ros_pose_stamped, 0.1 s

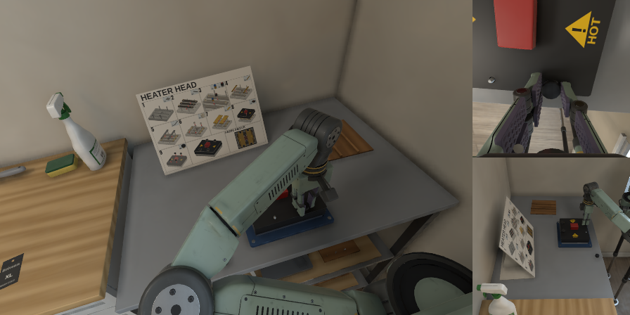R 514 29 935, 0 -1 -100, 9 -100 0, 24. Base. Camera 211 235 1459, 71 -10 -69, -25 -96 -11
pose: {position: {x: 0.5139, y: 0.0288, z: 0.9352}, orientation: {x: 0.999, y: 0.043, z: 0.000, w: 0.003}}
gripper: {position: 0.0241}
base: {forward: 0.0000, left: 0.0000, turn_left: 0.000}

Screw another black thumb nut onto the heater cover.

pose: {position: {x: 0.5141, y: 0.0286, z: 0.9332}, orientation: {x: 0.976, y: -0.220, z: -0.001, w: 0.002}}
gripper: {position: 0.0192}
base: {forward: 0.0001, left: 0.0000, turn_left: 0.000}
